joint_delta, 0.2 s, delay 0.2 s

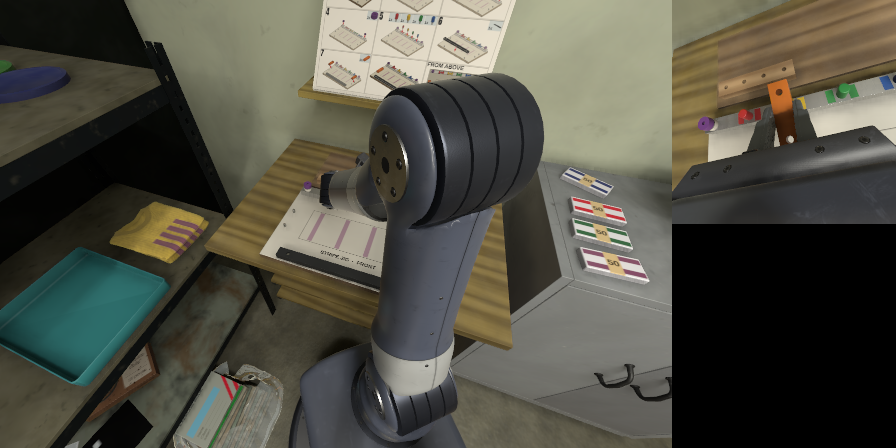R joints -3 20 110 107 -26 99, 532 -68 94, 62 -39 -68, -56 -83 -4, 25. Torso joints 379. Base. Camera 15 132 601, 63 -18 -76, -28 -96 0

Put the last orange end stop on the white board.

R349556425620373493476
